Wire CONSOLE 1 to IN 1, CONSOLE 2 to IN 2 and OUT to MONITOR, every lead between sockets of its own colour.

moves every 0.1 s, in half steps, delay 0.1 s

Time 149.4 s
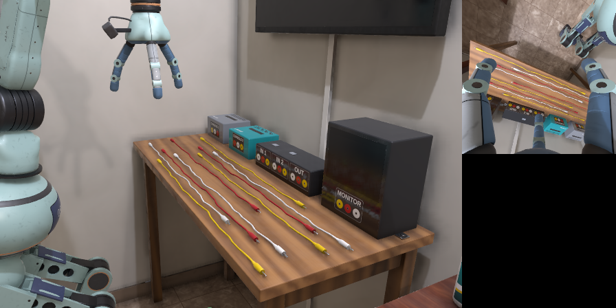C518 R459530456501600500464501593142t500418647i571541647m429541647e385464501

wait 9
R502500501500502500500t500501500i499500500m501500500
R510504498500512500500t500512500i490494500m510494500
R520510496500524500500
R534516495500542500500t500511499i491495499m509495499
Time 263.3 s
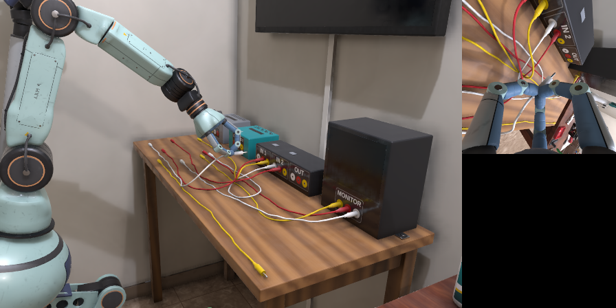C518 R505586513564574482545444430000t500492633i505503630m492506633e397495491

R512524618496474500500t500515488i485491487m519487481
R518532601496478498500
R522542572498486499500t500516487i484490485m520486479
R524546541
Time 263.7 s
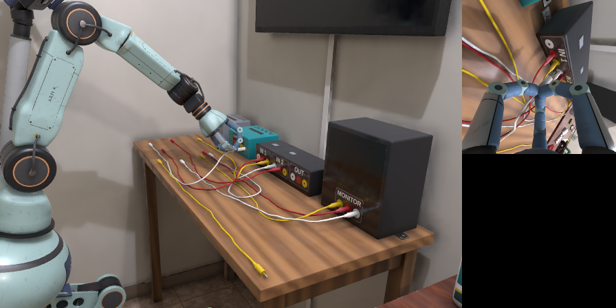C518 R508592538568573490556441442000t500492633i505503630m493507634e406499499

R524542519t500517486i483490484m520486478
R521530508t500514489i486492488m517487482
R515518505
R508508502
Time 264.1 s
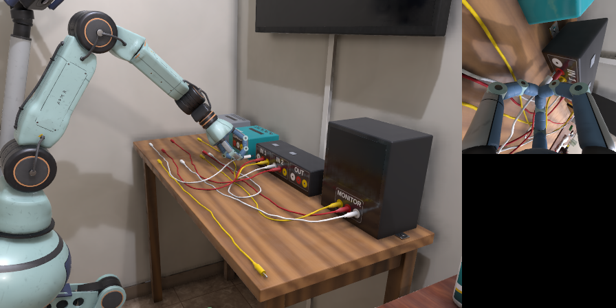C518 R513600542567573491556441442000t500492633i505503630m493507634e414504505

R502504501501498498500
hold
R500500500
hold
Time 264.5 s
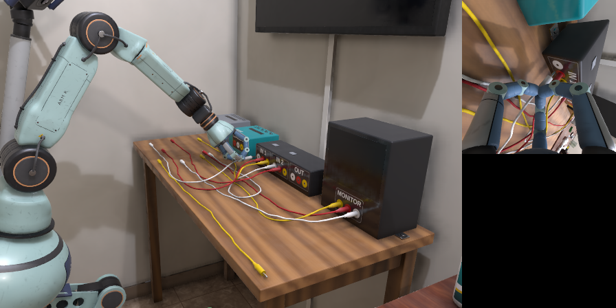C518 R514601542568573492556441442000t500492633i505503630m493507634e415505505

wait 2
R502500501499500502500
R507500504497500505500
R511500505496500507500
R511500505496500507500
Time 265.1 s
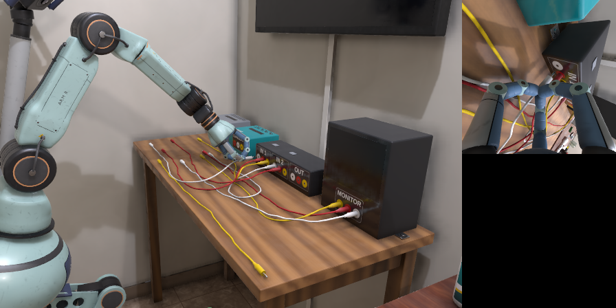C518 R514601543567574491558441443000t500492633i505503630m493507634e415505506

R509500505497500505500
R509502505498500504500
R511500505
R511500505
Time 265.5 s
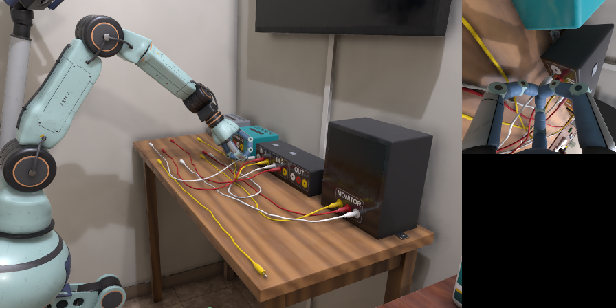C518 R516601544564577490560443444000t500492633i505503630m493507634e417507507

R509500505
R511500505
R500500500t500517486i483490484m521486478
Rt500518486i482489483m521485477
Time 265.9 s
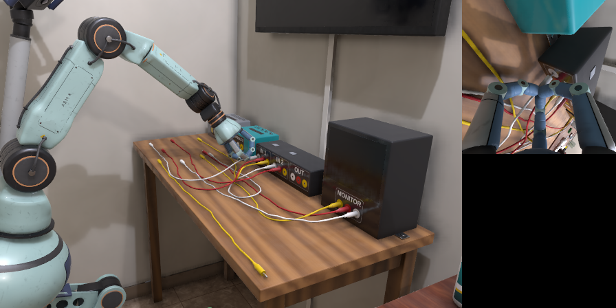C518 R518601545563577490560443444000t500492633i505503630m493507634e419508508

Rm521485477
hold
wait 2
Rt500516487i483489484m520485478
Rt500515488i485490486m518486480
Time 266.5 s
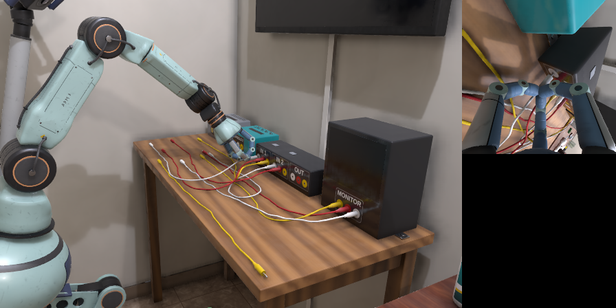C518 R518601544563577490560443444000t500492633i505504630m493508634e418507508

R502500501502500492500i484490486m519485480
R504502502505500485500t500516487i484490485m519485479
R505500503506498483500
R507500504505500482500t500518485i481489482m521484476
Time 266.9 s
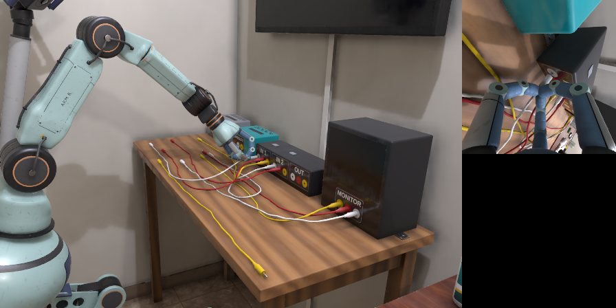C518 R518601544569572492556440443000t500492633i505504630m493507634e418507508

R510500507504500488500t500520483i479488479m523483472
R513500509t500521481i478486476m525482469
R517500506
R519502507
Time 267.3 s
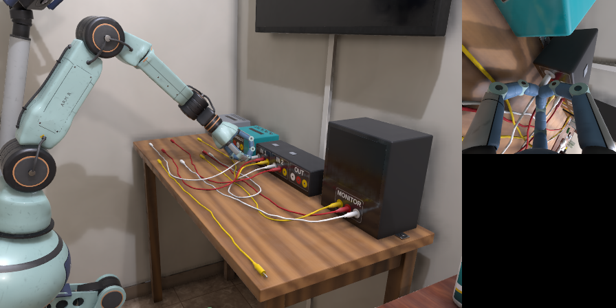C518 R519601545573568493552438442000t500492633i505504630m493508634e418507508

R522502509
R522502509
R524502510t500521482
R502502501
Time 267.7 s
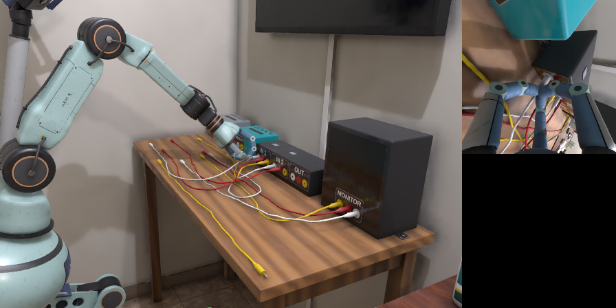C518 R520601546573568493552438442000t500492632i505504630m493507634e419508509

hold
hold
R503500499i478486476
hold
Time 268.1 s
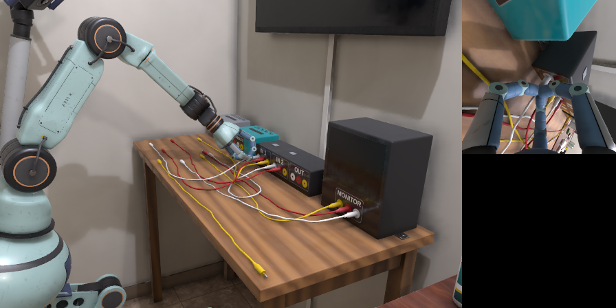C518 R520601546573568493552438442000t500492633i505504630m493508635e418508508

hold
hold
R503500499
Rt500520482i479487477m525482469
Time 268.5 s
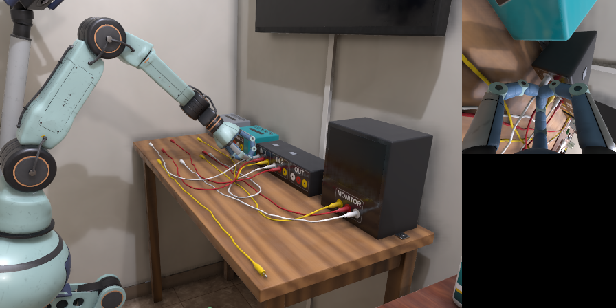C518 R520601546573568493552438442000t500492633i505504630m493508635e418508508

R503498499t500512489i487491487m517487480
Rt500497497i502500498m501496493
Rt500489500i511505502m491502498
Ri512506503m490502499
Rt500492502m489504501
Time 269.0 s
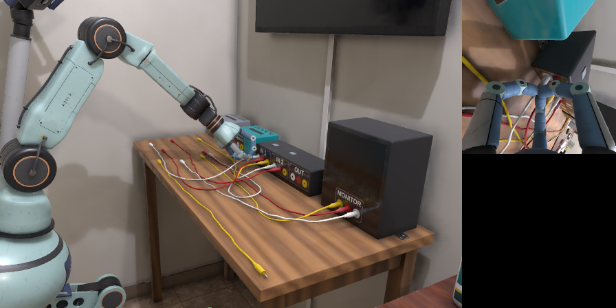C518 R520601546573568493552438442004t500489631i507504629m492507631e418508508

Rm495502501
Rt500499500i504503501m499501500
R500500500i504503502
R495500497
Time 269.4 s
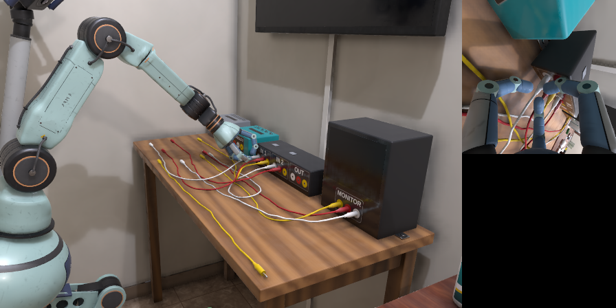C518 R520601546573568493552438442021t500481633i514508631m482510632e418508508

R489498495i505503502
R482494491
R479484489i500499500
R475468487
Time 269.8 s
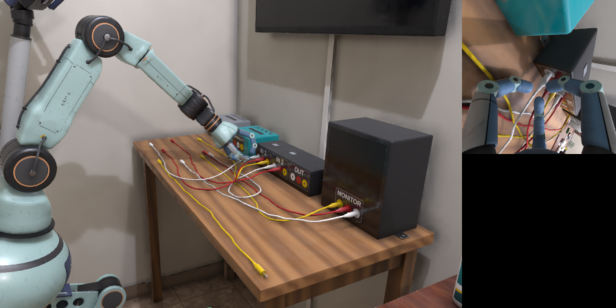C518 R518600544573568493552437442024t500481633i518511633m483510632e417506507

R471456487499496502500i498499499
R463450493500484509500
R460458500498472517500
R467474508497466523500
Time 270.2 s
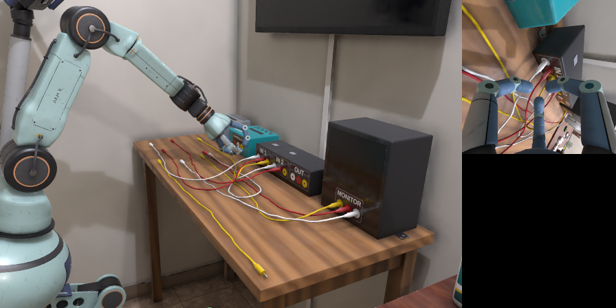C518 R511592542572569497557439445023t500481633i517510633m483510632e409500501

R477490515498462526500
R481498520499458524500
R479500519499458524500
R478502518498456526500
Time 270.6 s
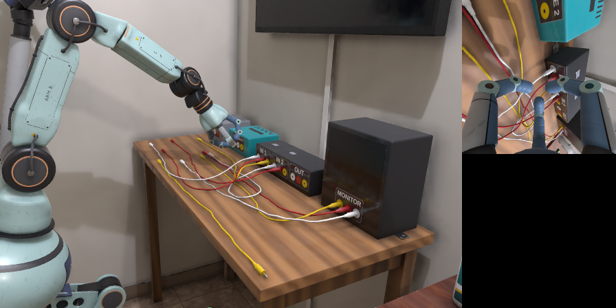C518 R505589545558581514579450465023t500481633i517510632m483510632e404498496

R476504521500452527500
R472504524503448526500
R471504526504446522500
R470504525504444518500
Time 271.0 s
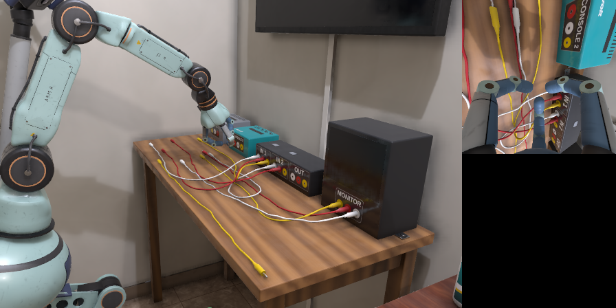C518 R499590550534589529594466495023t500481633i517510632m483510632e407499497

R470506525505444516500
R470508525509442513500
R470510525512442511500
R468512524514444507500
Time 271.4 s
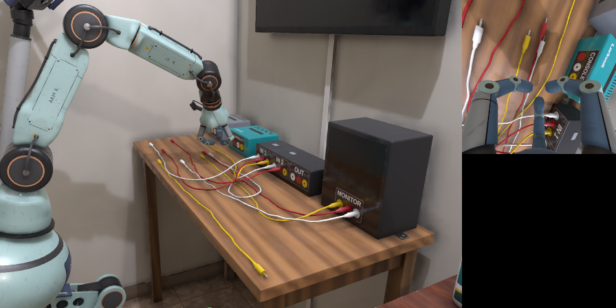C518 R491591556508590542591476533023t500481633i517510632m483510632e413502498

R469512522515444505500
R471516521514448503500
R475530519512454504500
R479538514510464503500
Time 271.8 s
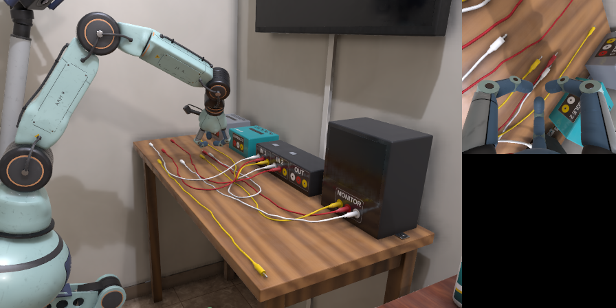C518 R484593561486586550572474565023t500481633i517510632m483510632e420506500

R489540508506480501500
R495530502502492501500
R498516499
hold
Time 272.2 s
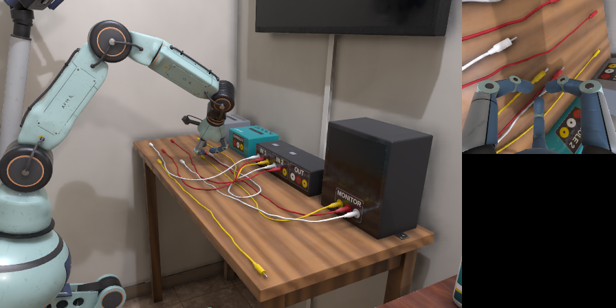C518 R481601563476583550560472575023t500481633i517510632m483510632e425510503

hold
R500500500
R499502502
R497506505
R496508504
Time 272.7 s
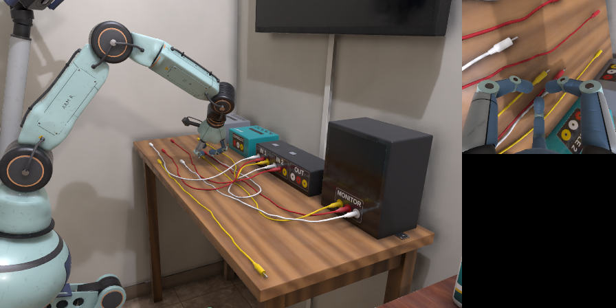C518 R481602564476583550560472575023t500481633i517510632m483510632e425510503

R496508504
R496506504
R497506505
R497508505
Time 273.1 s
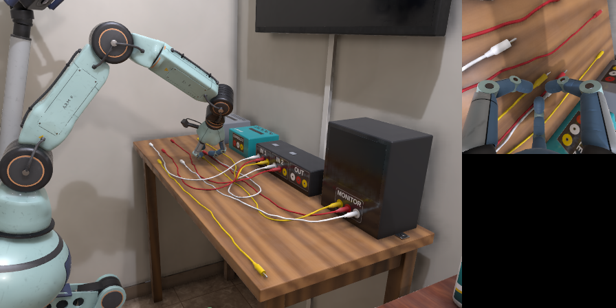C518 R480604565476583550560472575023t500481633i517510632m483510632e425510503

R497510505
R496510503
R497510501502498501500
R499510502
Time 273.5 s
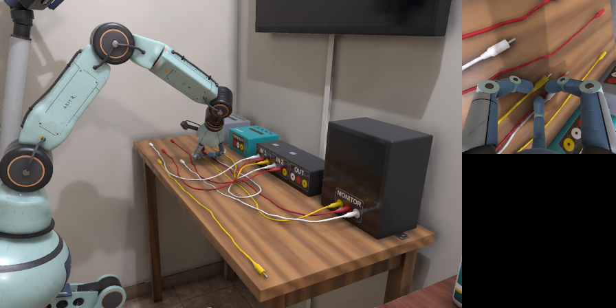C518 R479606566475583550560472575023t500481633i517510632m483510632e426511504

R502510501500500500500
R500510500
R500510500
R500500500m500499501
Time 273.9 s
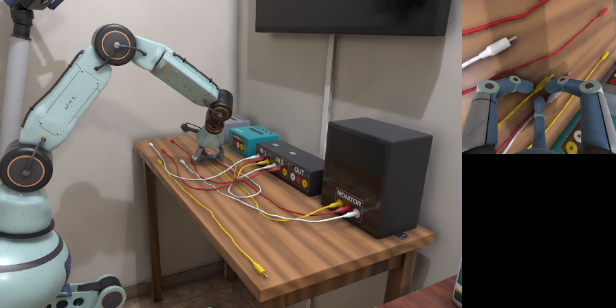C518 R479607566475583550559472575022t500481633i517510632m484510632e427512504

hold
hold
Rm499499501
hold
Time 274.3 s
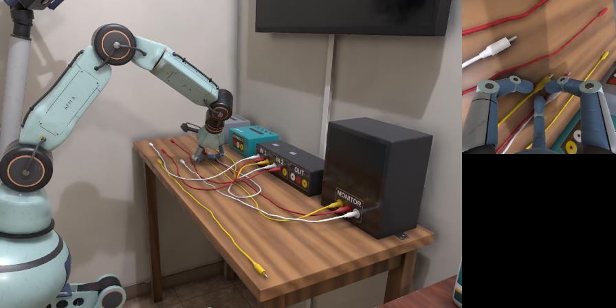C518 R480607566475583550559472575022t500481633i517510632m484510633e427512504

hold
R497502501t500505500i496498500m504496500
R497504501
R499506502i496497500m505496499
R500506500t500504500i496497500m505497499
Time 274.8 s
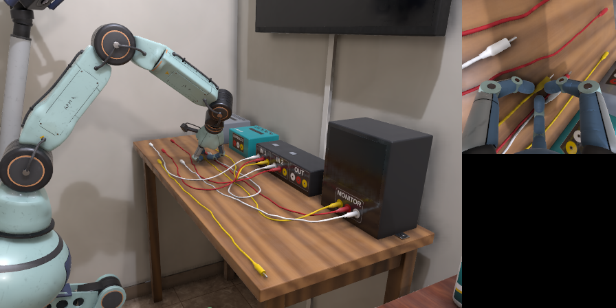C518 R479607566475583550559472575016t500484633i514509633m486509633e426512504

R497508501t500504500i496497500m504497500
R497508501t500504500i496498500m504497500
R497508501t500504500i496498500m503496500
R497508501t500505500i496498500m503496500
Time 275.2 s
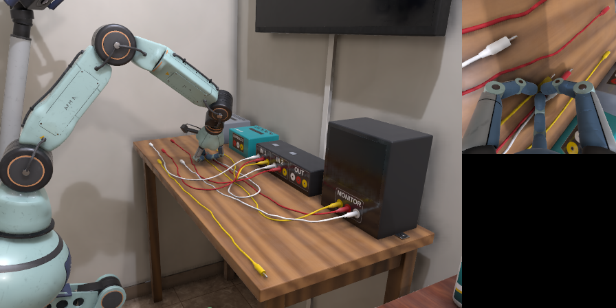C518 R480608566476583550559472575007t500489633i510506633m491507633e427512504

Rt500501499i498499499m501497499
Rt500505497i495497497m505494496
Rt500505496i494497496m506493495
Rt500506496i494496496m507493494
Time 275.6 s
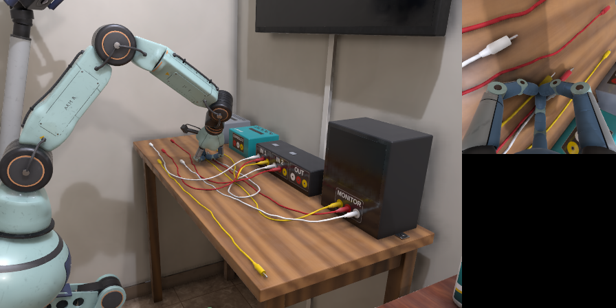C518 R480608565476583550559471575003t500491633i507504632m493507633e427512504

Rt500506496i494497496m508492494
Rt500507495i494497496m508492493
Rm509491493
R496496503t500508494i493496495m509491492
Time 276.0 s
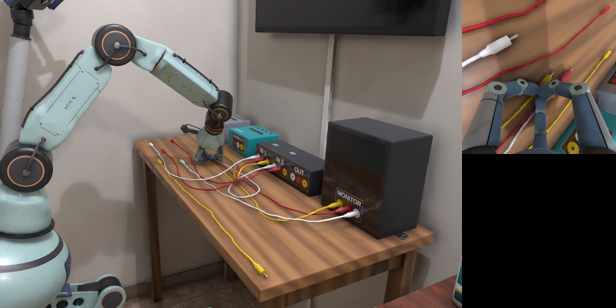C518 R480608565476583550559471575001t500491633i506503631m493508633e427512504

R497478501i492496494m510491491
R503448495t500509494i491495494m511490491
R511418483500504500500t500510493i491495493m511490490
R528420458502520501500i490495492m512489489
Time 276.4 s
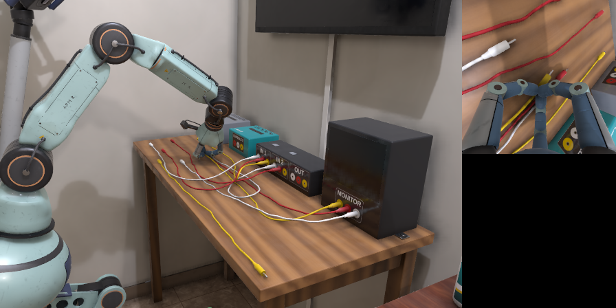C518 R479603565475583550559472575001t500491633i505503631m493508633e425510503

R546448427502540501500t500511492i489494491m513489488
R558476411503552499500m513489487
R561492405501558498500t500512491i488493490m514488486
R561498405501560498500
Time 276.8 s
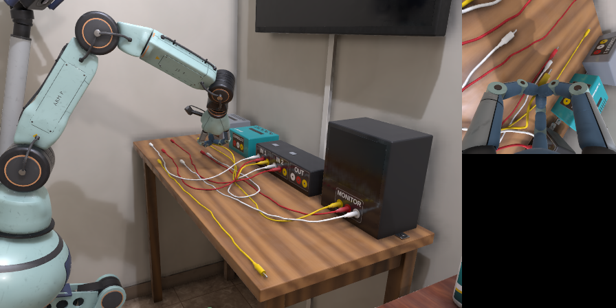C518 R489591552489582556576471558001t500491633i505503631m494507633e419504496

R563500406501560498500t500513491i487493489m515487485
R560502407500560500500t500513490i486493488m516487484
R561502405500560500500t500514489i486492487
R561500405501560498500i485492487m517486483
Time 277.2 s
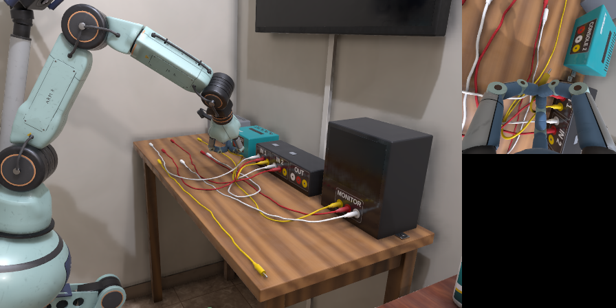C518 R502591531515581556594470518000t500491633i505503631m494508634e416502491

R560500407501560498500t500515489i484491486m517486482
R561500405501560498500t500515488i484491485m518485481
R560500407501560498500
R559500409501560498500t500516487i482490483m519485479
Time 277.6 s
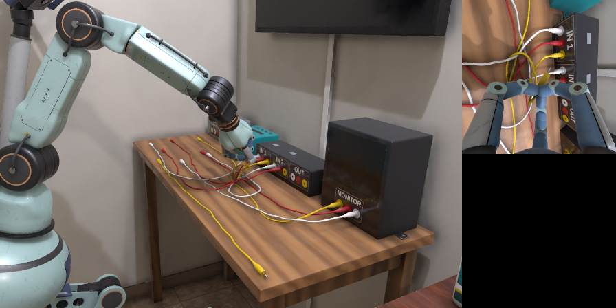C518 R516590510538580546592470476000t500491633i505503631m494508634e416501488

R560500407501560498500
R560508416501556498500t500517486i481490482m520484477
R559520431498548499500
R552532459498532499500t500518485i480489481m521483476
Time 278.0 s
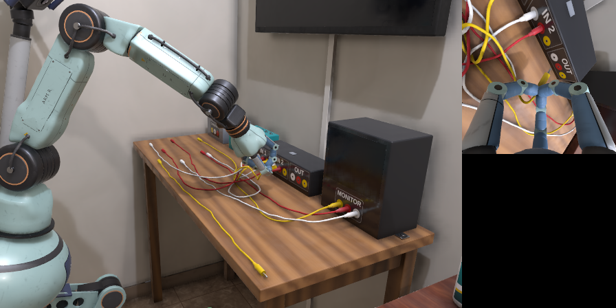C518 R530591490554580527573471438000t500491633i505503631m494508634e419503486

R538542490498516499500
R528540507t500519484i479488479m522483474
R521528511t500516487i483491484m518485480
R513516509t500515489i484491486m517486482
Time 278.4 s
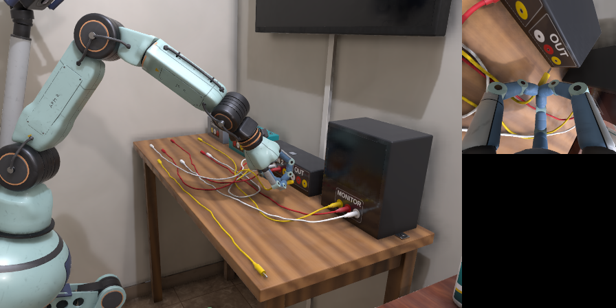C518 R539598485558580517563470428000t500491633i505503631m494508634e427508485

R506508505
R503504504
R502502501
hold
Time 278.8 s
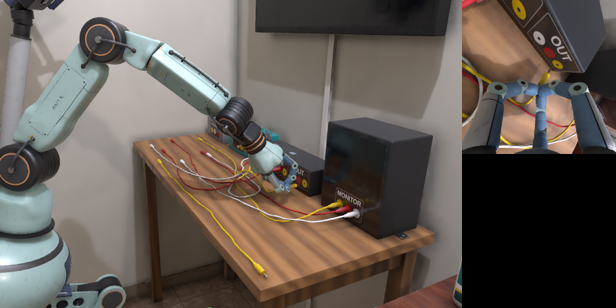C518 R541601486558580517563470428000t500491633i505503631m494508634e429510485

hold
hold
R502500501502502496500
R504500502504504493500
R505498503505506489500
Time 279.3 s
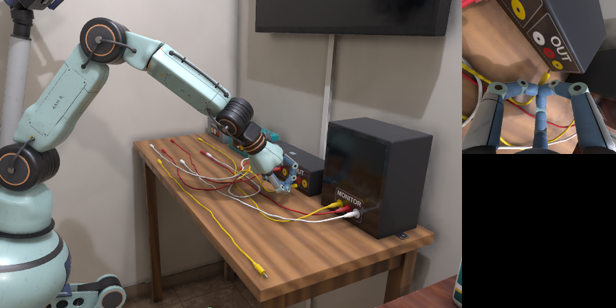C518 R541601486559579517562470428000t500491633i505503631m494508634e429510485

R505498503505506489500
R508498502505506491500
R510500503503504495500
R509500505502502496500
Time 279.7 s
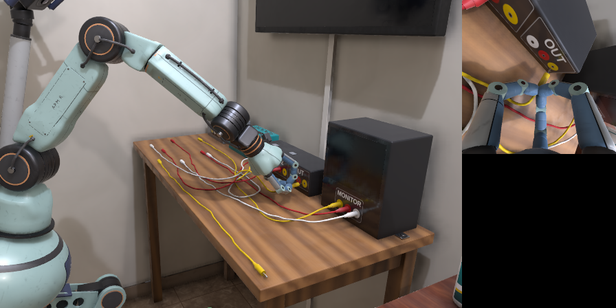C518 R543600487565574517556468424000t500491633i505503631m494508634e429509486

R509500505
R509500505
R511500505
R511500505t500516487i483490484m518485480
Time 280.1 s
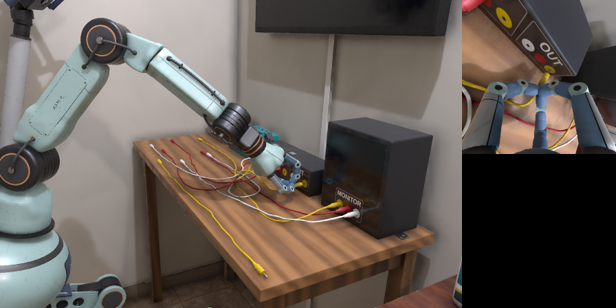C518 R544600488566573517555468423000t500492633i505503631m494508634e430510486

R498500499t500518485i480489480m521483476
hold
hold
hold
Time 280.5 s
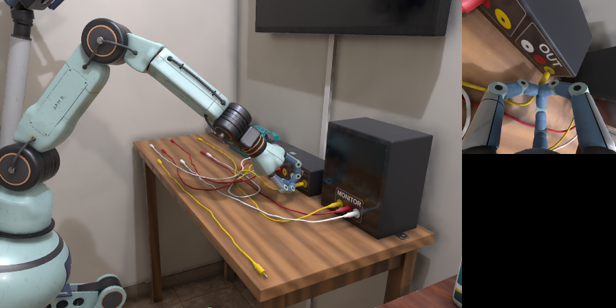C518 R545600488566573517555468423000t500492633i505503632m495508634e430510486

Rm521483476
hold
Rt500516488i483490484m518485481
R501502503t500516487i482490483m518484480
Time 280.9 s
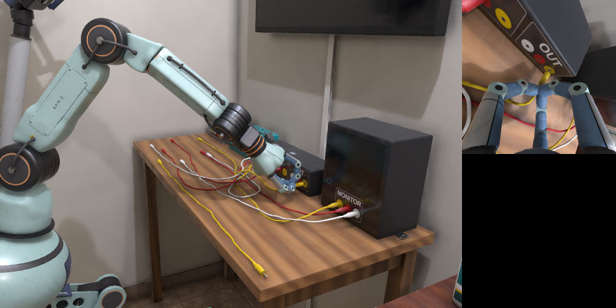C518 R544600488566573517555468423000t500492633i505503632m495508634e430510486

R503502504m518484479
R506502505501500498500t500517486i481489481m520483478
R512502508t500519484i479488478m522482474
R514500507t500521482i477487475m524481471
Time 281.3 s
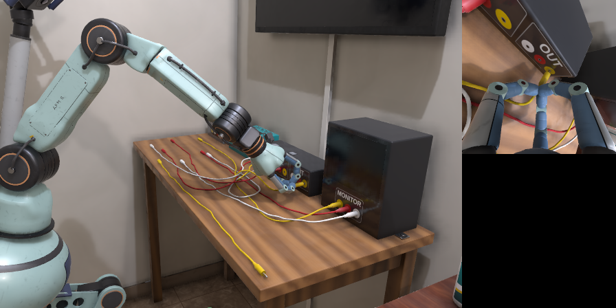C518 R545600488567572518555468423000t500492633i505503632m495508634e430510486

R516500508t500522481i476486473m524481469
R520502510
R520504510t500519483m521482472
R513504505
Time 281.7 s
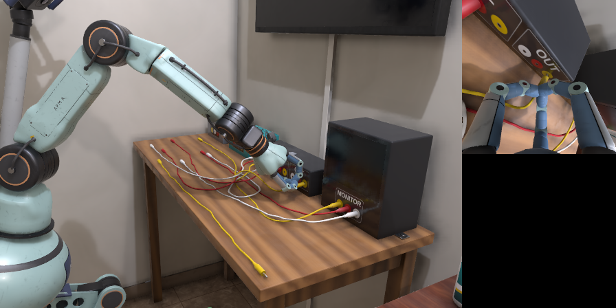C518 R547600489567572518555468423000t500494631i506502631m498507632e431511486

R515506505
R516508508
R514510507
R512510504t500519484
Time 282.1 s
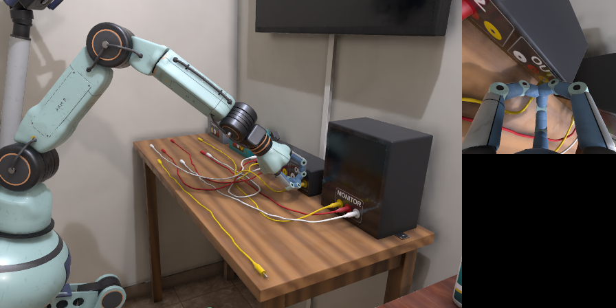C518 R549600490567572518555468423000t500494631i506502631m498507632e432512486

hold
hold
R506500501497498501500m522483473
R501490498497496501500t500515487i479491479m518486478
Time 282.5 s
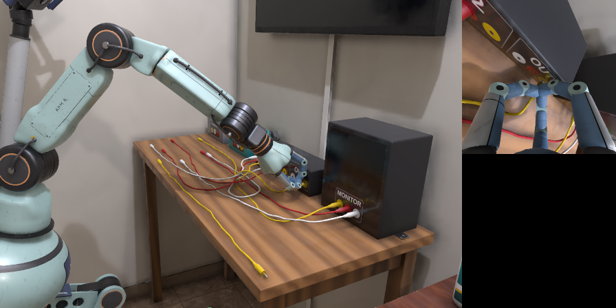C518 R549600491567572518555468423000t500494631i506501631m498506632e433513486

R488484492497494501500t500503495i492498492m504494491
R473484486496490500500t500490500i506507500m490502499
R470488485496490500500t500487502i510509502m486504501
R475492487497492501500t500489502m487503502
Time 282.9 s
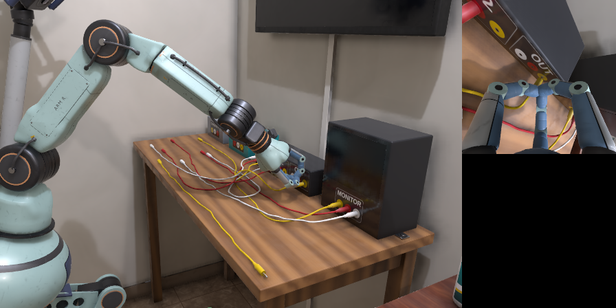C518 R547597489567572519558466426000t500492630i507502630m496507630e430510486

R486498493m492502502
R496500498500498500500t500499500m497500501
Ri501500500
Ri500499500
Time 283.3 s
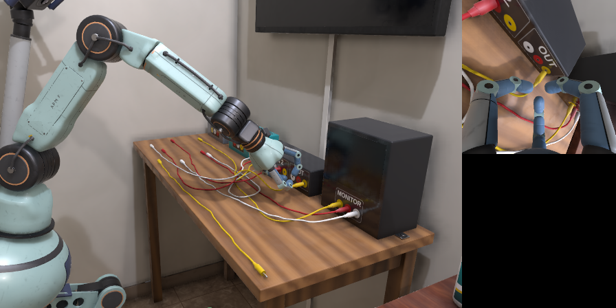C518 R543596487566572521561465429021t500481632i516510633m484509632e428508485

Rt500501500i499499500m501499500
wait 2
R504506502t500501500i499499500m501500500
R507512504
R509514505
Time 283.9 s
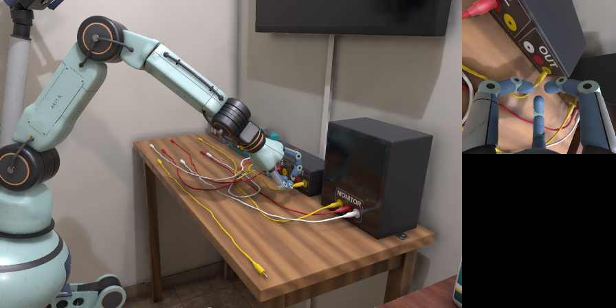C518 R544597488566572521561465429019t500483632i515509633m485509633e428509485

R507512504
R504508502
hold
hold
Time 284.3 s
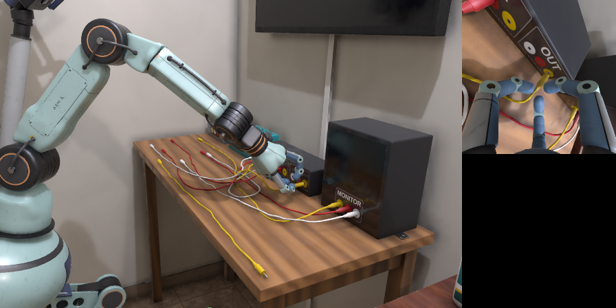C518 R545599488566572521561465429018t500483632i515508633m485509633e430510485

R503504499
R504508500
R504510500
R502508501
hold
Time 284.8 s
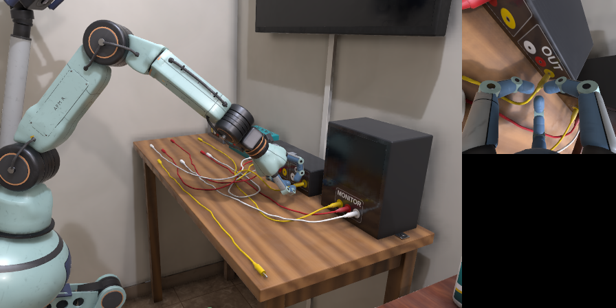C518 R546601488566572521561465429018t500483632i515508633m485509633e431511485

R500502500
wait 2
Rt500504500i495497500m504498500
hold
Rt500504500m504498500
